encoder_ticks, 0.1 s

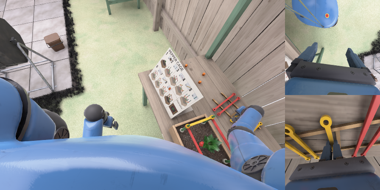R joints 45 31 39 0 -49 0, 496 -626 705, 26 -25 -93, 70 71 0, 11. L joints 10 -35 143 0 -108 -10, 212 238 870, 0 0 -100, 0 100 0, 94. Torso joints 684. Base. Camera 91 12 1589, 44 9 -90, 19 -98 0
2555,2401,2494,2047,1488,2049,11,2158,1645,3680,2048,819,1939,94,684,0,0,2048

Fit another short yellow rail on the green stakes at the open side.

2555,2384,2546,2048,1453,2048,0,2158,1645,3680,2048,819,1938,94,684,0,0,2048
